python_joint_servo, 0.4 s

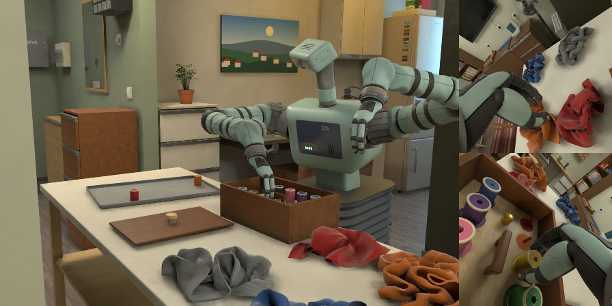R joints 101 31 -74 86 95 -62 38, 541 109 87, 0 1 -100, 50 87 1, 37, tips 13 14 105, 18 64 106, 3 65 105. L joints 111 102 -75 110 113 -93 79, 520 387 261, 0 0 -100, -96 -28 0, 21, tips 12 -23 104, 18 -56 105, 3 -56 105. Torso joints 163. Base. Camera 1515 948 442, -69 -70 -17, -71 70 0
right.servo_j([1.757, 0.535, -1.292, 1.505, 1.664, -1.088, 0.656])
right.gripper.move(0.037)
right.move_thumb(0.013, 0.014, 0.105)
right.move_index(0.018, 0.064, 0.106)
right.move_middle(0.003, 0.065, 0.105)
left.servo_j([1.933, 1.779, -1.307, 1.915, 1.971, -1.630, 1.379])
left.gripper.move(0.021)
left.move_thumb(0.012, -0.023, 0.104)
left.move_index(0.018, -0.056, 0.105)
left.move_middle(0.003, -0.056, 0.105)
torso.move(0.163)
base.move(0.000, 0.000, 0.000)

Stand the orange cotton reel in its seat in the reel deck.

right.servo_j([1.809, 0.639, -1.250, 1.562, 1.777, -1.160, 0.654])
right.gripper.move(0.040)
right.move_thumb(0.013, 0.012, 0.105)
right.move_index(0.018, 0.066, 0.106)
left.servo_j([1.934, 1.778, -1.306, 1.916, 1.972, -1.632, 1.381])
left.move_thumb(0.013, -0.023, 0.104)
